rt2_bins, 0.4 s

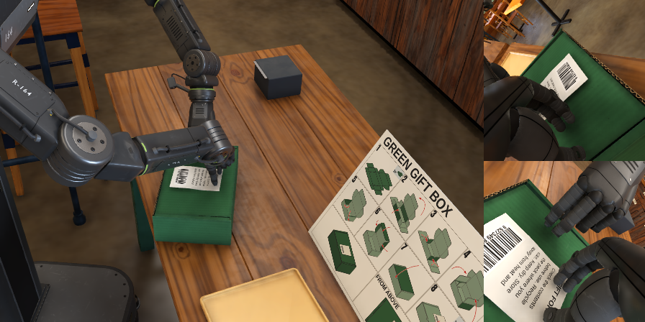R 497 4 873, 7 0 -100, -1 100 0, 25, tips 12 21 104, 20 57 105, 5 58 105, -8 34 56, -18 33 50. L 446 96 876, 7 0 -100, -1 100 0, 24, tips 13 -21 104, 20 -58 105, 5 -58 105, -9 -34 55, -18 -32 50. Base. Camera 604 -988 1759, -4 76 -64, 100 7 3

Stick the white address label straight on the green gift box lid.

0 128 128 128 128 128 128 158 128 128 128 128 129 128 128 128 128 128 128 128 128 128 128 128 128 124 128 128 128 178 128 128 128 128 128 128 128 128 128 128 128 128 128 128 128 128 128 128
